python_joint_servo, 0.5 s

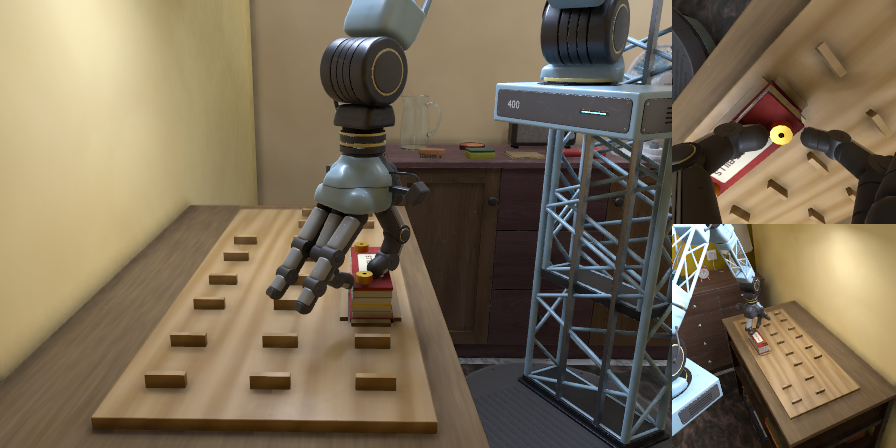R joints -23 47 -4 103 5 30 0, 677 231 71, 0 -1 -100, 96 29 0, 32, tips 0 -28 158, 30 124 157, 0 27 161, -30 122 159. Torso joints 573. Base. Camera 1014 880 367, -40 -87 -28, -91 42 0
arm.servo_j([-0.409, 0.814, -0.063, 1.804, 0.081, 0.530, -0.003])
arm.gripper.move(0.032)
arm.move_thumb(0.000, -0.028, 0.158)
arm.move_index(0.030, 0.124, 0.157)
arm.move_middle(0.000, 0.027, 0.161)
arm.move_ring(-0.030, 0.122, 0.159)
torso.move(0.573)
base.move(0.000, 0.000, 0.000)

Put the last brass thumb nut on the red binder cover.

arm.servo_j([-0.220, 0.824, 0.189, 1.802, -0.267, 0.551, -0.749])
arm.gripper.move(0.029)
arm.move_middle(0.000, 0.025, 0.159)
arm.move_ring(-0.030, 0.125, 0.157)
